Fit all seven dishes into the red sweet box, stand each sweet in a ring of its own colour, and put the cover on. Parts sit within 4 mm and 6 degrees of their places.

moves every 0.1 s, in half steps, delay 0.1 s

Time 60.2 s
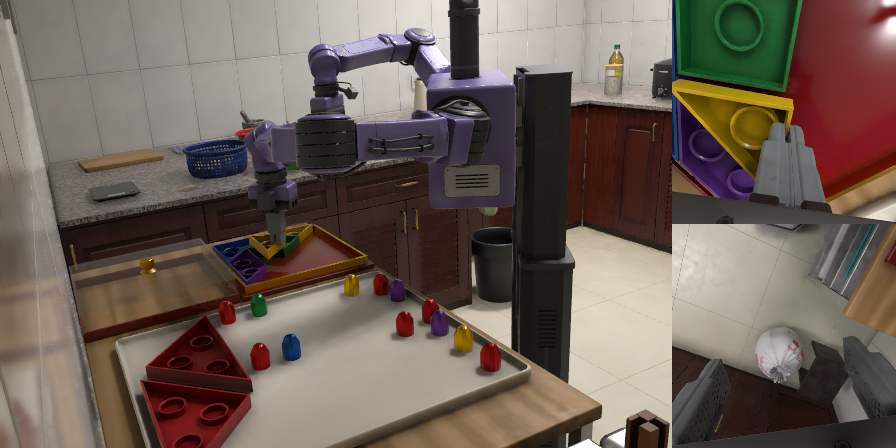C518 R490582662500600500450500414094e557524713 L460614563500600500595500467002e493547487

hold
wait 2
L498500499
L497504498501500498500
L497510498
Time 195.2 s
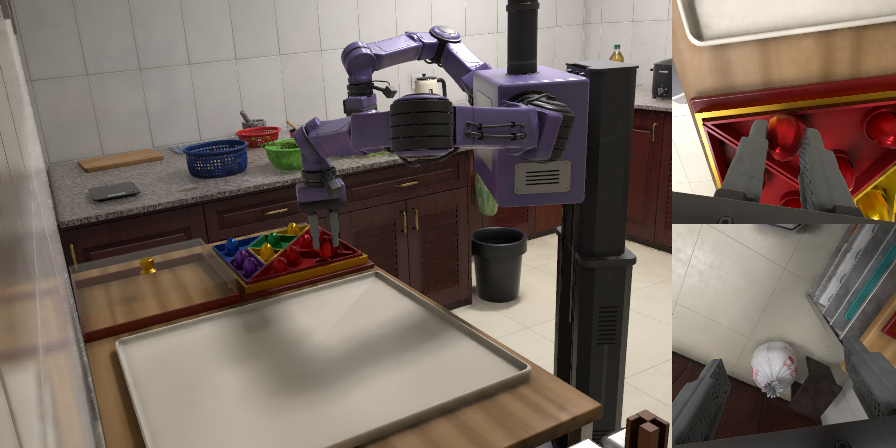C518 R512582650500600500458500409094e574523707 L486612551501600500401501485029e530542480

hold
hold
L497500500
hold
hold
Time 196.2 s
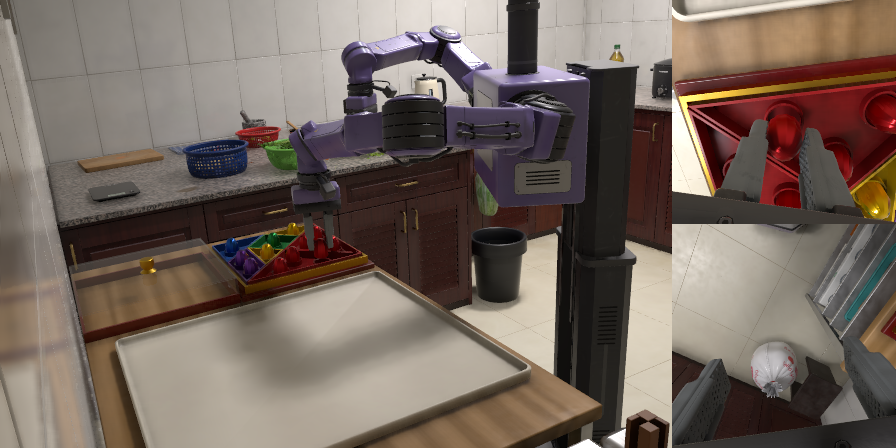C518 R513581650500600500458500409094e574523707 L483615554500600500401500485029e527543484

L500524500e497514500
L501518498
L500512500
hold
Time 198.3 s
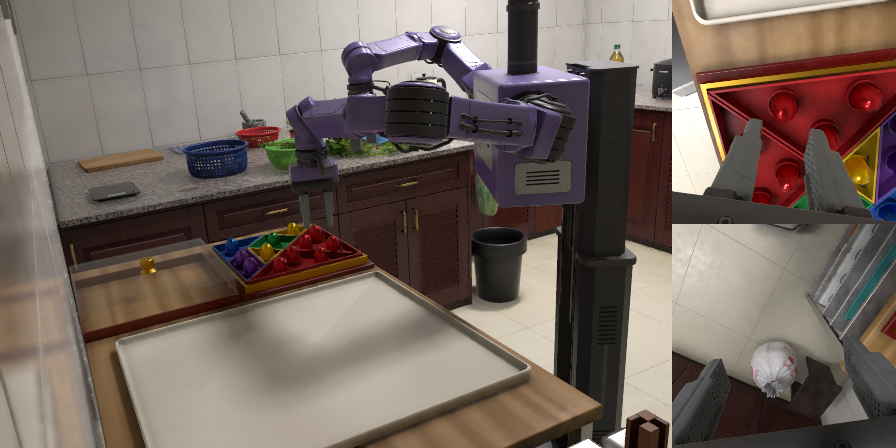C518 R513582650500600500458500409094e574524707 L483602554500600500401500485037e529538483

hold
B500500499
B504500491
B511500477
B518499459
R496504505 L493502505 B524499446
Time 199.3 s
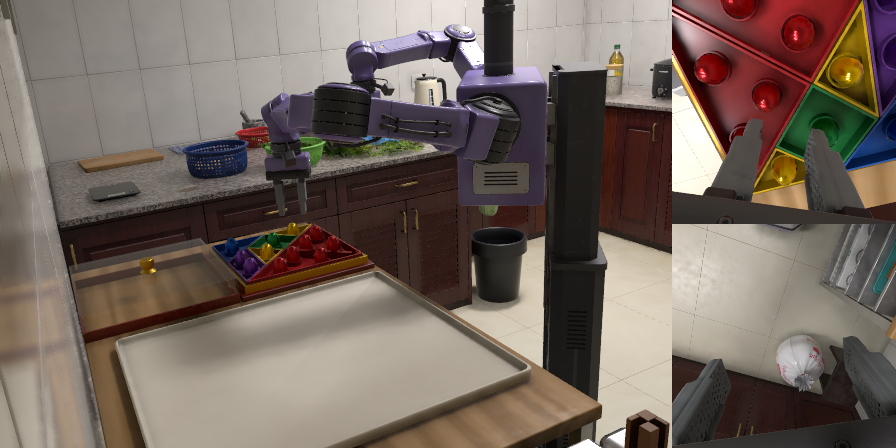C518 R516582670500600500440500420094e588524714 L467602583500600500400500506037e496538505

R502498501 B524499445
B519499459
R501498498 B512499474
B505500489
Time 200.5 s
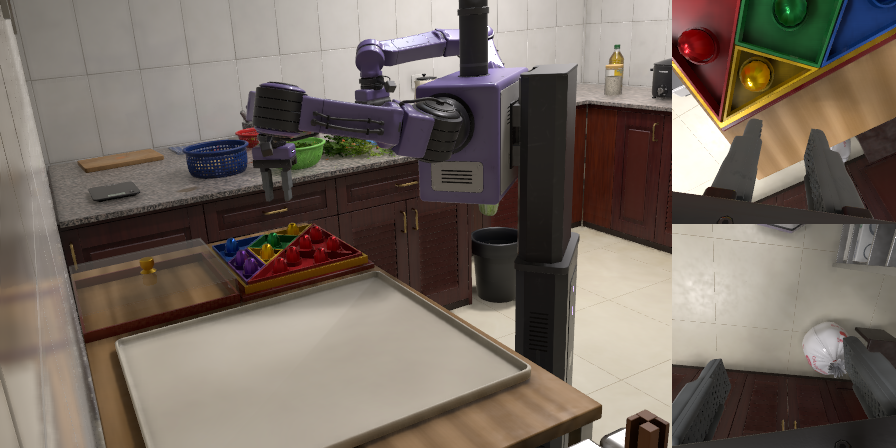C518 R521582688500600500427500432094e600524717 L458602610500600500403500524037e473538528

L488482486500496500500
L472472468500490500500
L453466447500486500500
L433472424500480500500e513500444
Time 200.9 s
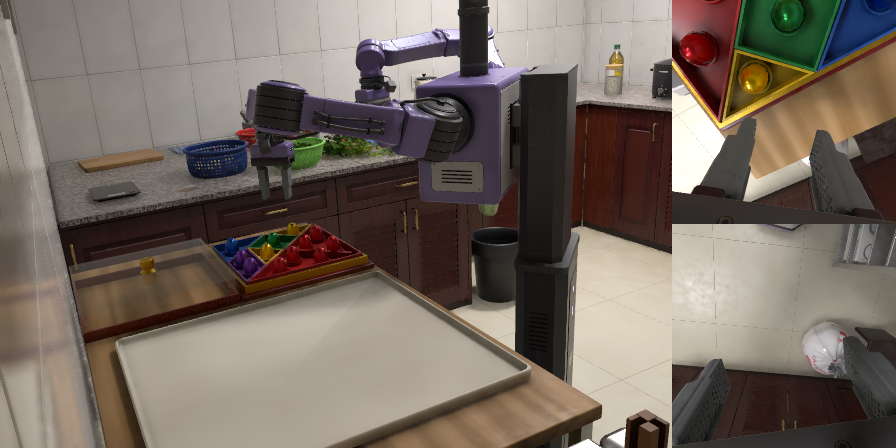C518 R521582688500600500427500432094e600524717 L456600609500600500402500522046e473537526

L418480407500474500500e516510434
L409490395500470500500e518516432
L406496393500470500500e518518438
L406498393498470499500
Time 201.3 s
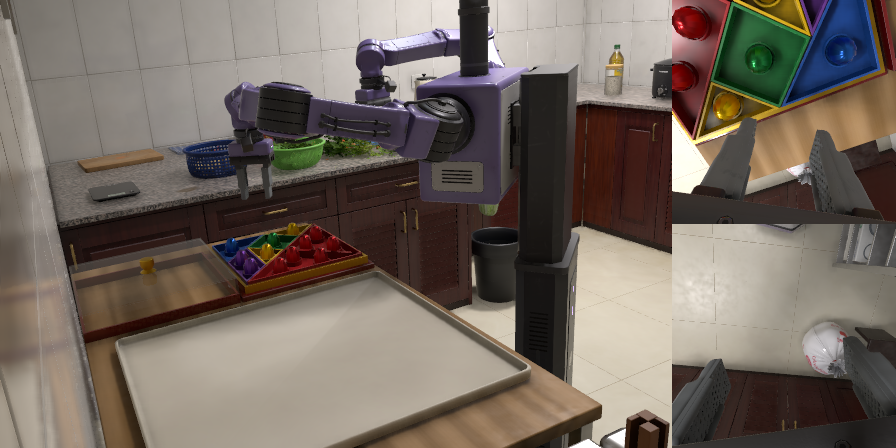C518 R522582688500600500427500432094e600524717 L444596595500600501400500510046e476538517

L406500393498470499500
L406500390499470502500
L406500390499468502500
L406500390499468502500e507514478
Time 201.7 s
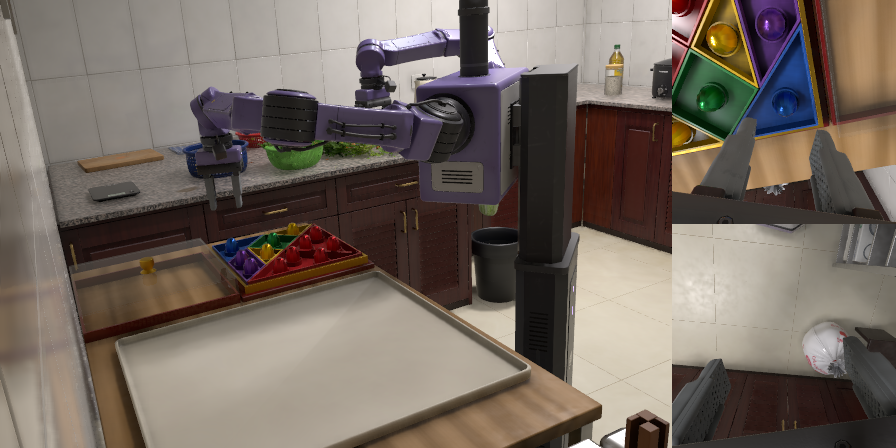C518 R522582688500600500427500432094e600524717 L430596578501600501400501493046e478540509

L406500390500470500500e503516487
L406502393500470500500e498516496
L406504393499470502500
L411514397499470502500
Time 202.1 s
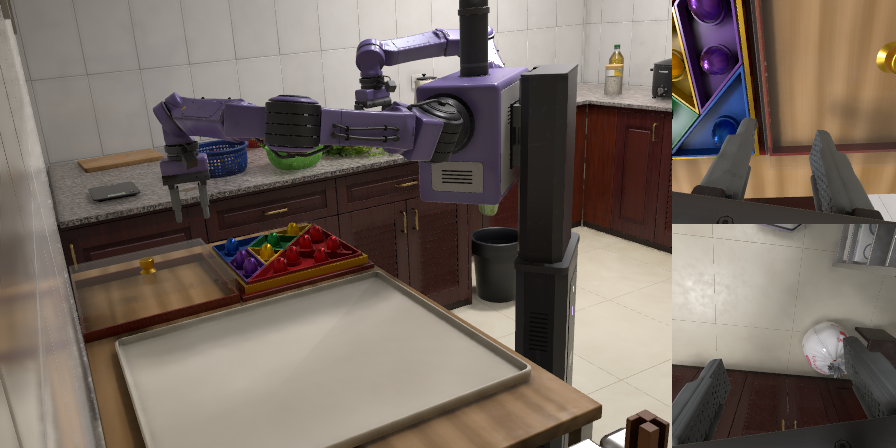C518 R521582688500600500427500432094e600524717 L415596560500600501403501476046e479542507

L416524403499472502500
L429534419499476502500
L443540437499482502500
L461538459499488502500
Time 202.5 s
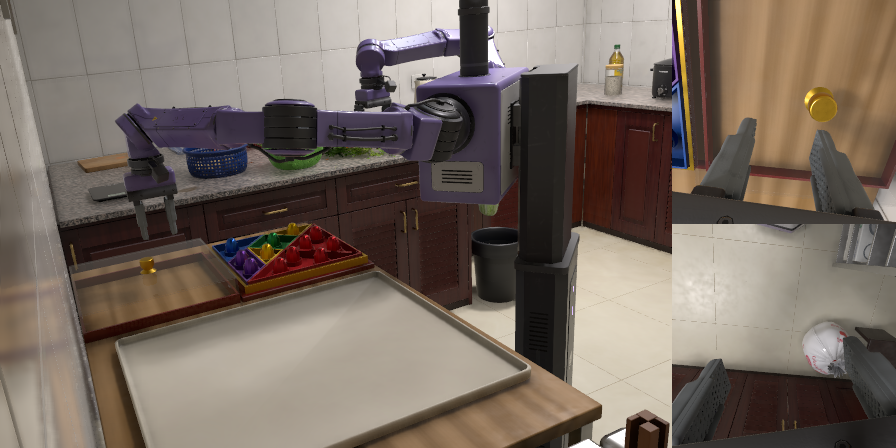C518 R521582688500600500427500432094e600524717 L401599544501600501408501461046e478544509

L477532477
L489520489
hold
hold
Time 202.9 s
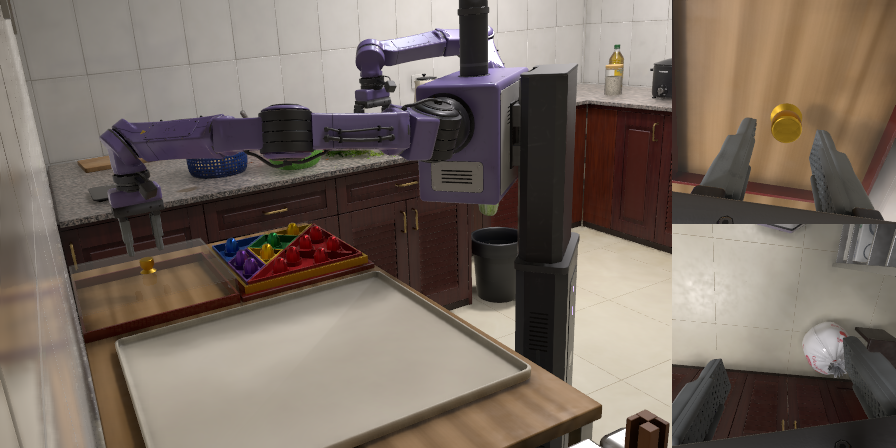C518 R521582688500600500427500432094e600524717 L396604538500600500410500456046e476546512

hold
hold
L502506501
L502512501
L500524500
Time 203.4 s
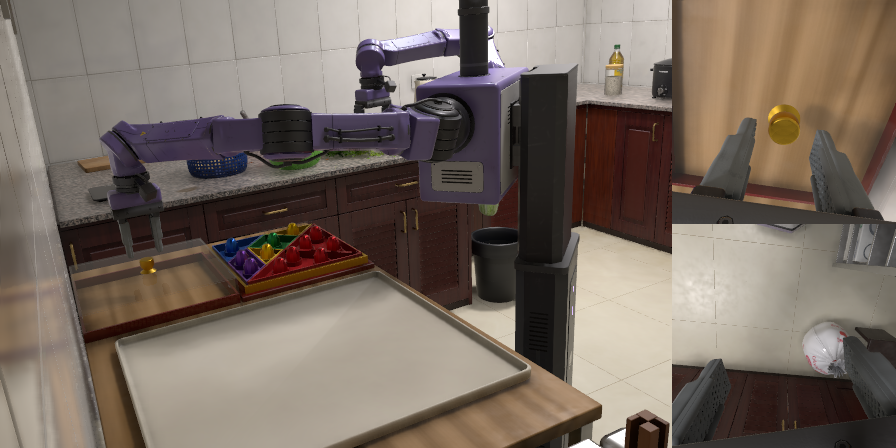C518 R521582688500600500427500432094e600523717 L396605538500600500410500456046e476546512

L500532500
L500534500
L499530502
L500522500
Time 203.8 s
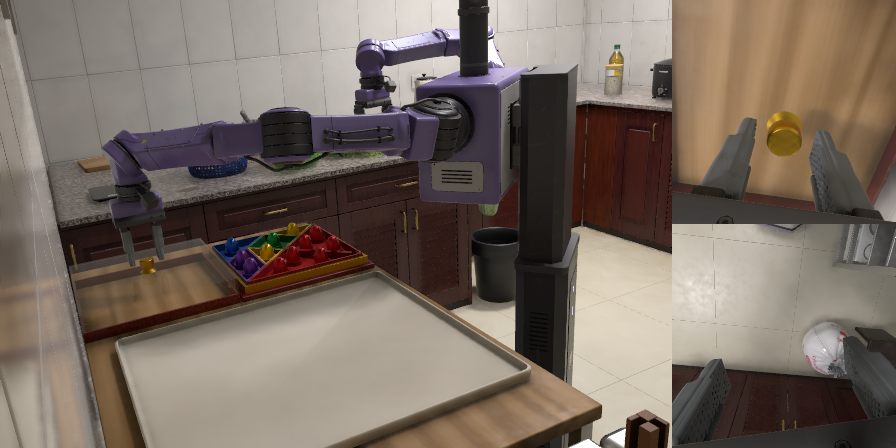C518 R521582688500600500427500432094e600523717 L396610538500600500410500456046e476547512

L500516500
hold
hold
hold
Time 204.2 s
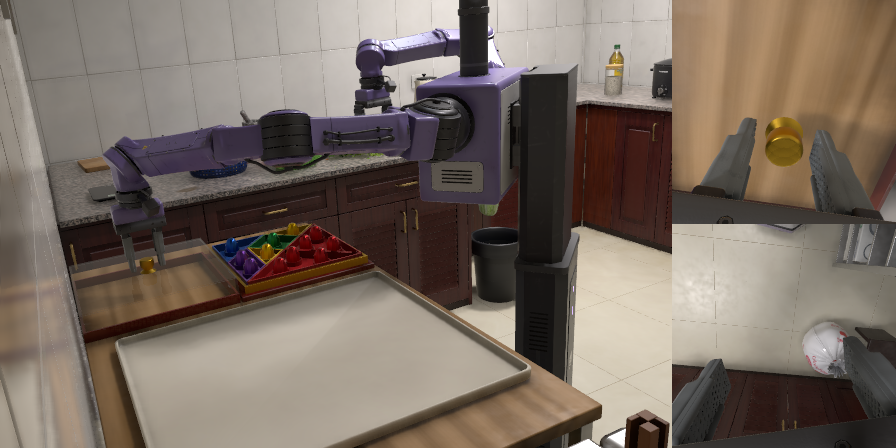C518 R521582688500600500427500432094e600523717 L396612538500600500410500456046e475548512

L500500500500498500460
L500500500500498500460e502508497
L500500500500500500465
hold
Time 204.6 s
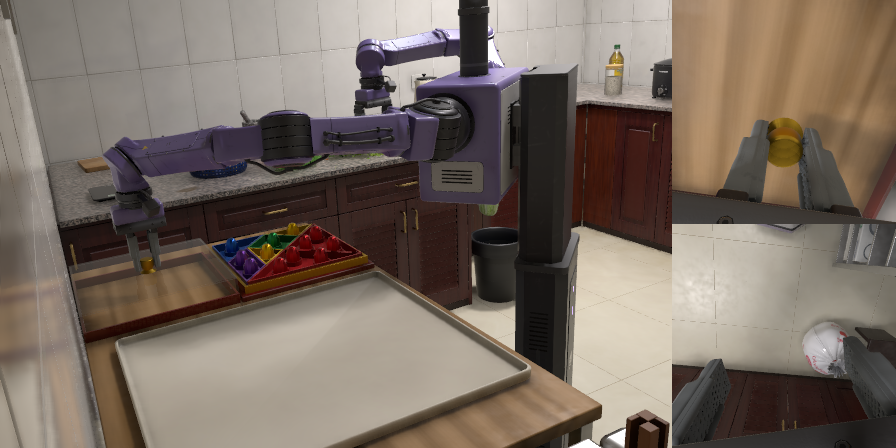C518 R521582688500600500427500432094e600524717 L396613538500600500410500456027e475549512

L500498500
L500486500
L502472501
L503448502
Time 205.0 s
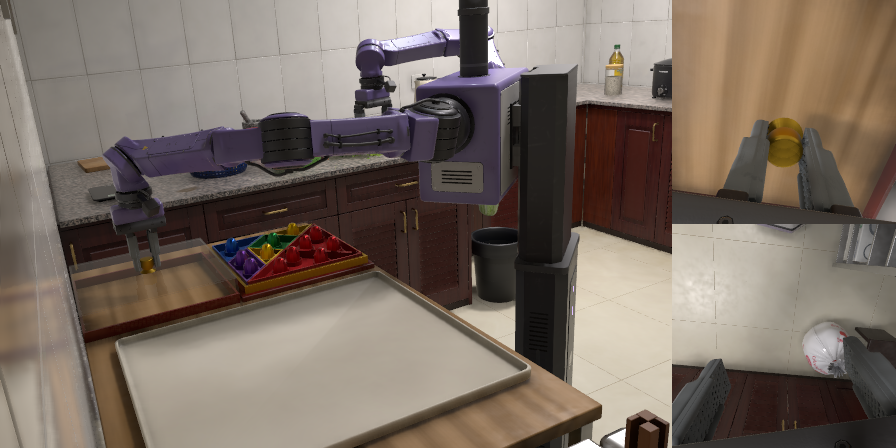C518 R521582688500600500427500432094e600524717 L396612538500600500410500456027e475549512

L511428506
L530414514
L554416525
L584432539
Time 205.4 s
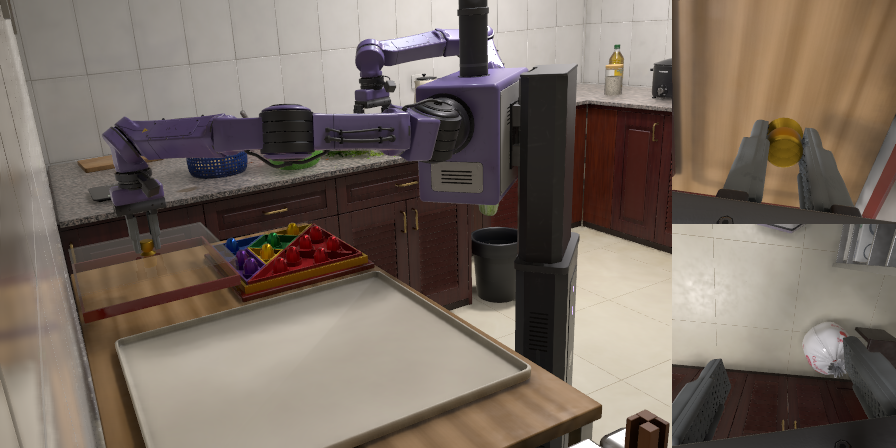C518 R521582688500600500427500432094e600524717 L398601540500600500410500456027e477545511

L610452551500500500500e542486431
L628472560e545496431
L636486564e541506438
L639494566
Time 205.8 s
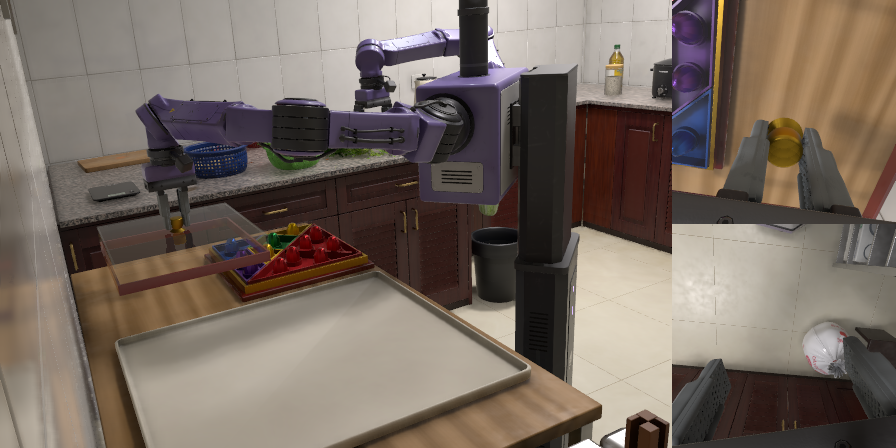C518 R521582687500600500427500432094e600524717 L415594548499600500411499455027e483542501

L639498566
L640498568
L640498568
L637498565
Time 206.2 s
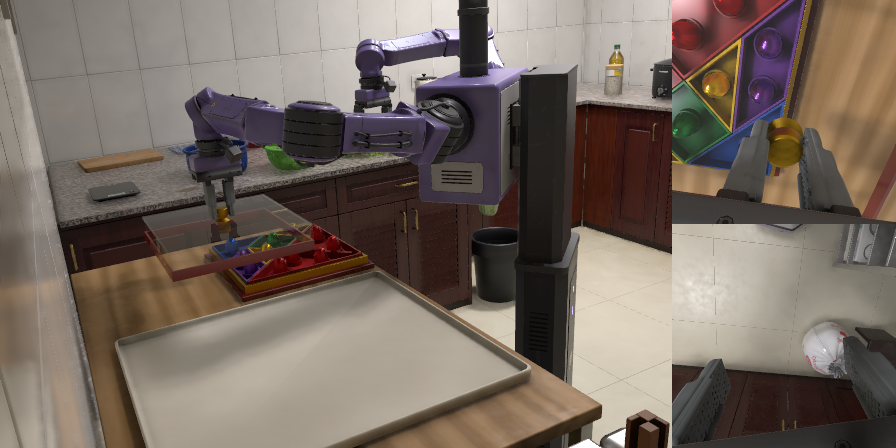C518 R521582688500600500427500432094e600524717 L439594560499600500411499455027e489543493

L631500560
L613508551
L590514541
L562520528
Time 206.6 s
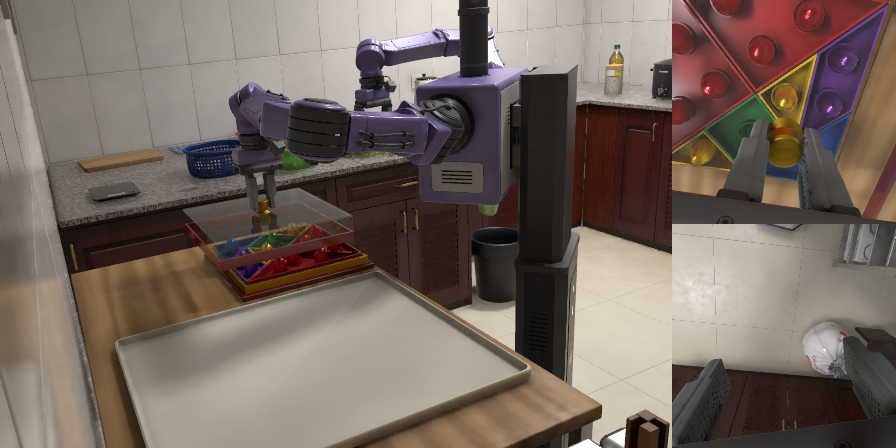C518 R521582688500600500427500432094e600524717 L456595568499600500411499455027e490542491

L538524517
L518532509e496516499
L508538503e496518499
L504536501
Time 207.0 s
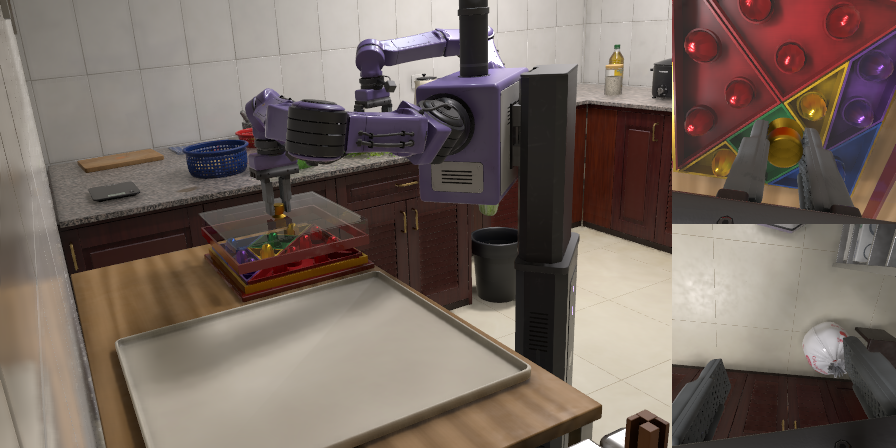C518 R521582688500600500427500432094e600524717 L462599571500600500410500456027e490543492

L503528500
hold
hold
L500500500
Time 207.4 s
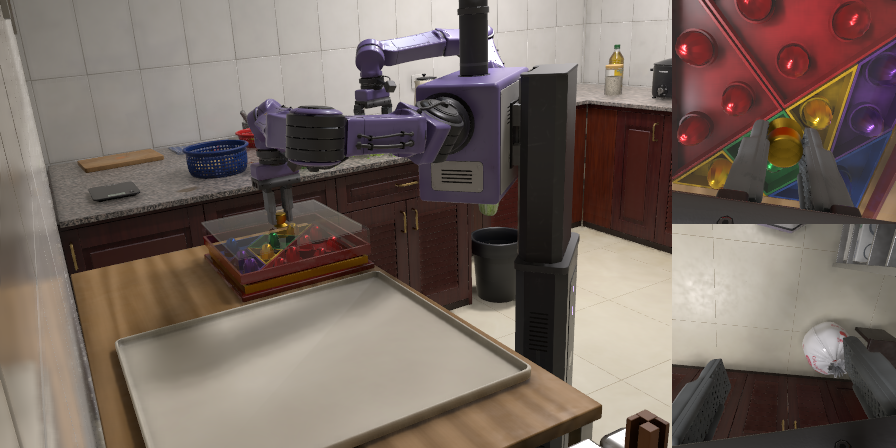C518 R521582688500600500427500432094e600523717 L462604571500600500410500456027e489545492

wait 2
L500500500
L503504500
L503508500
L503510500
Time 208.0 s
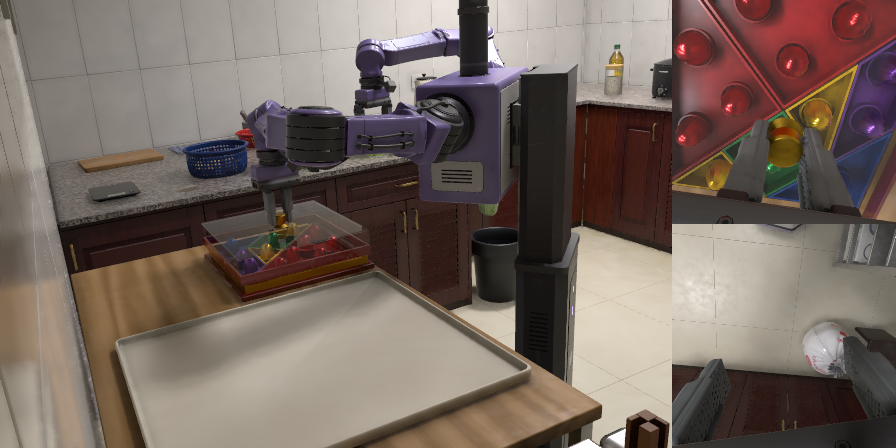C518 R521582688500600500427500432094e600523717 L462604571500600500410500456027e489545492

L500512500
L500512500
L500512500
L501512498
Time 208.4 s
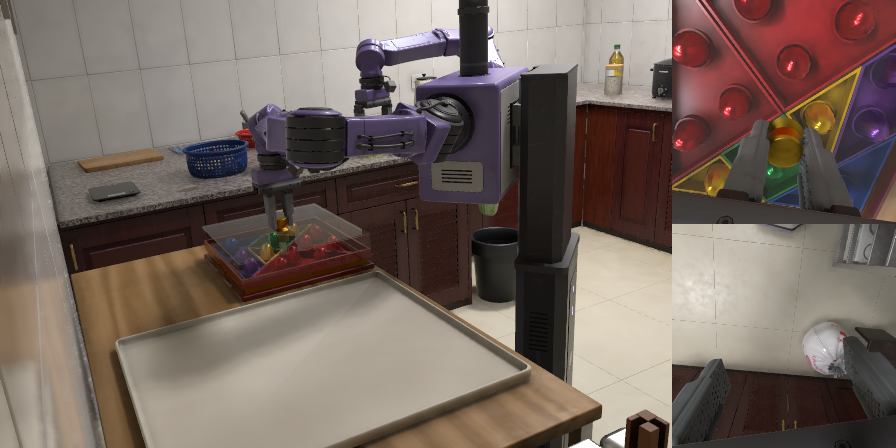C518 R521582688500600500427500432094e600523717 L462607571500600500410500456027e489545492

L501512498
L501512498
L500510500
hold
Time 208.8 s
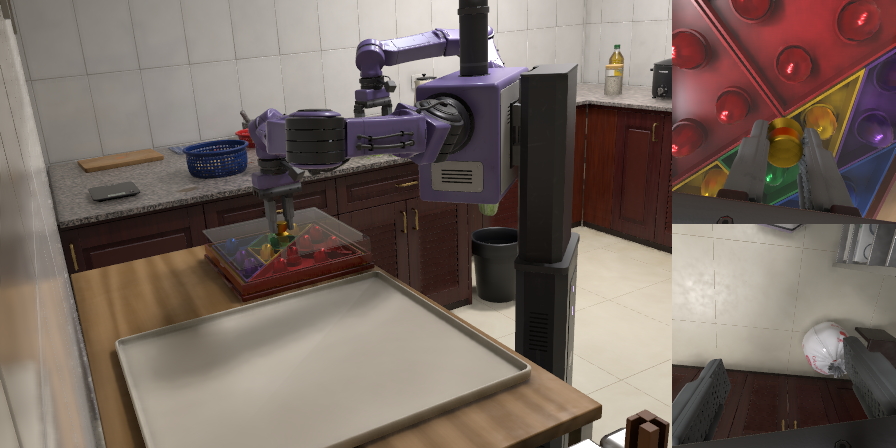C518 R521582688500600500427500432094e600523717 L462609571500600500410500456027e489546492

hold
hold
L502502501500500500523
hold
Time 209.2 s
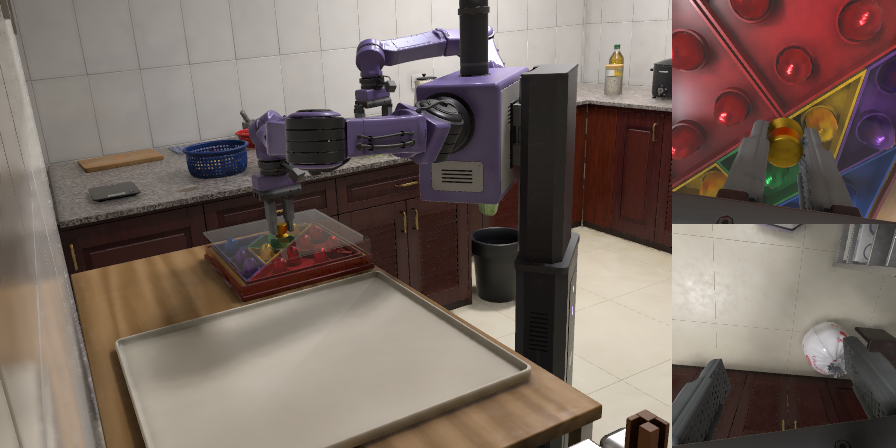C518 R521582688500600500427500432094e600523717 L462610571500600500410500456028e489546492

hold
hold
L500498500
L500486500
L500470500
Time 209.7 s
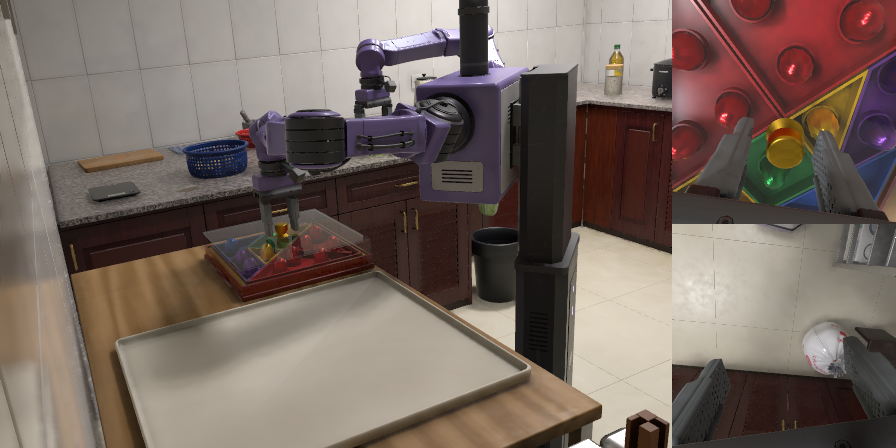C518 R521582688500600500427500432094e600523717 L462610571500600500410500456050e489546492

L501446498
L501426498
L503412500
L503408500
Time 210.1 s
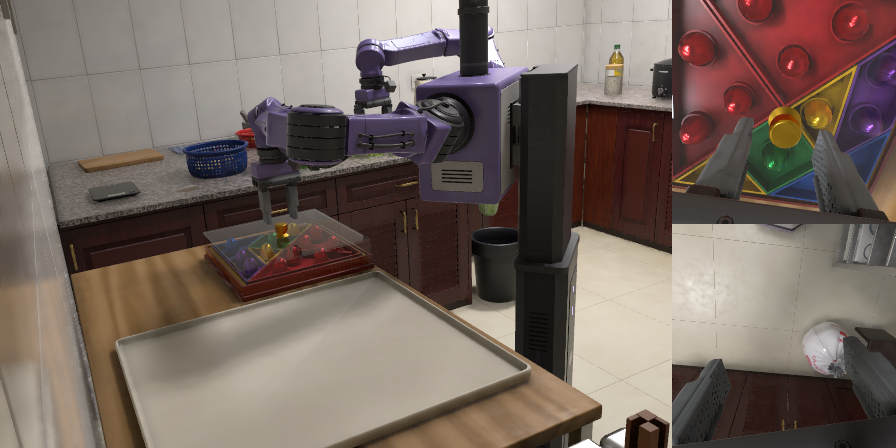C518 R521582688500600500427500432094e600523717 L462601571500600500410500456050e490544492

L503420500
L502438501500500500540
L500462500500500500540
L500482500500500500537
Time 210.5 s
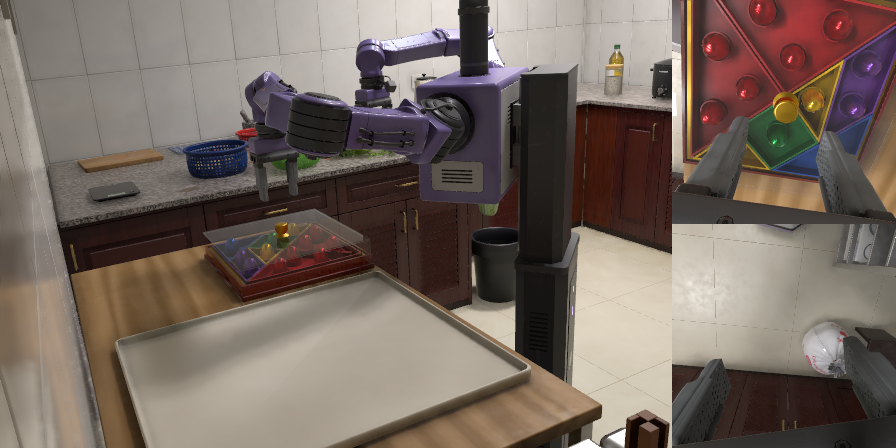C518 R522582688500600500427500432094e600523717 L462589571500600500410500456073e491540492

L500494500
hold
hold
hold
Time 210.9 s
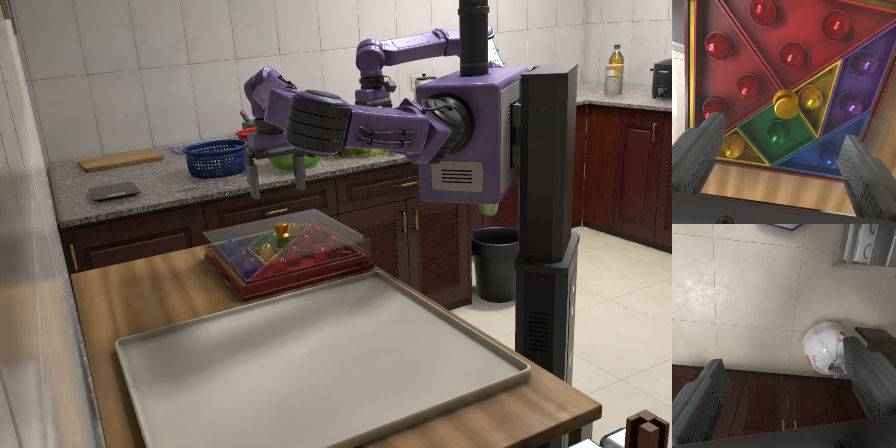C518 R521582688500600500427500432094e600523717 L462587571500600500410500456094e491539492

hold
hold
hold
hold
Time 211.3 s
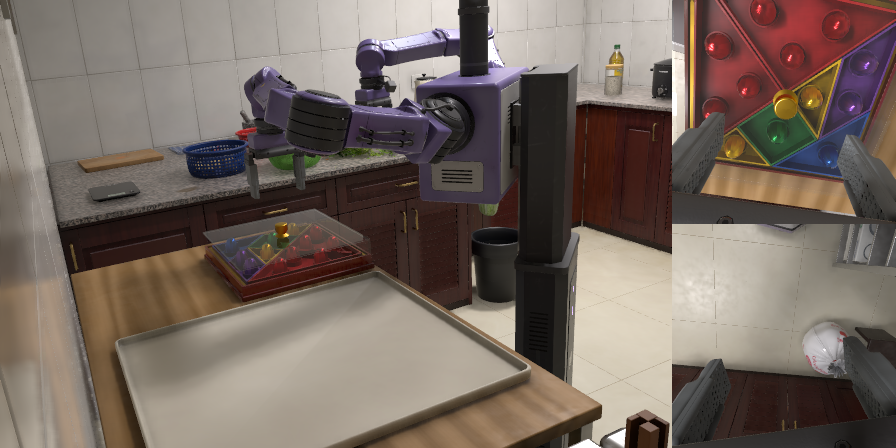C518 R521582688500600500427500432094e600523717 L462587571500600500410500456094e491539492

hold
hold
hold
hold
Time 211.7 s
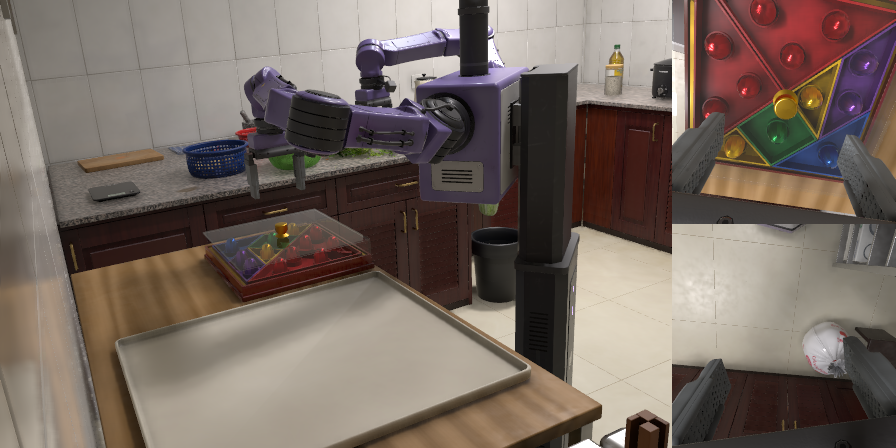C518 R521582688500600500427500432094e600523717 L462587571500600500410500456094e491539492

done
